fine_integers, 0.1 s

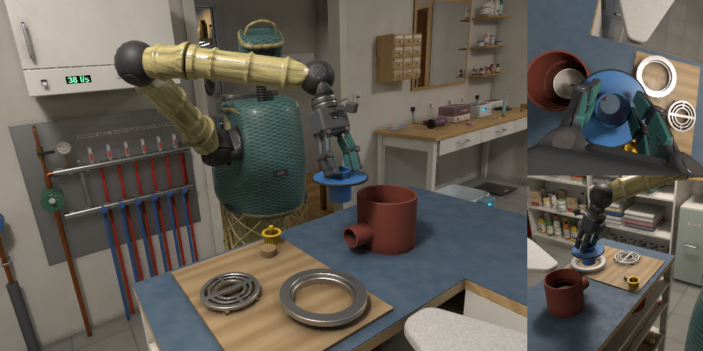R 725 -36 237, 39 5 -92, 14 -99 1, 55. Camera 1431 -457 465, -92 29 -28, 32 94 -8
72511,-3557,23683,-30492,-2179,-6252,5504

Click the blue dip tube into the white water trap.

72387,1358,25024,-30215,-2976,-6274,4529
